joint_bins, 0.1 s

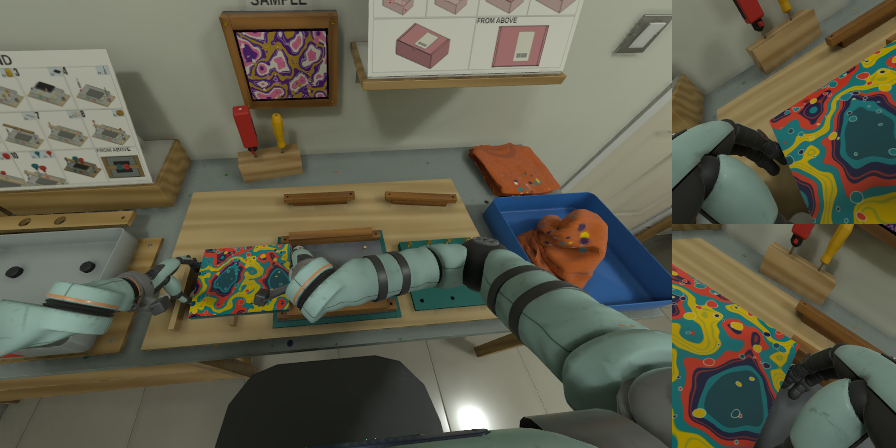R joints 55 20 -74 119 53 -118 144, 354 63 67, 0 28 -96, 100 -5 -1, 62, tips 13 2 104, 18 77 105, 4 76 105. L joints 33 93 -65 138 30 -48 113, 353 276 66, 0 -28 -96, -100 -6 1, 62, tips 12 -2 104, 18 -76 105, 3 -76 105. Torso joints 262. Base. Camera 124 -4 579, 58 -6 -81, -8 -100 1

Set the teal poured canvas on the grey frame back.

127 138 129 134 127 134 124 195 128 128 128 128 128 128 128 128 128 132 117 128 129 134 113 131 195 128 128 128 128 128 128 128 128 128 128 128 128 128
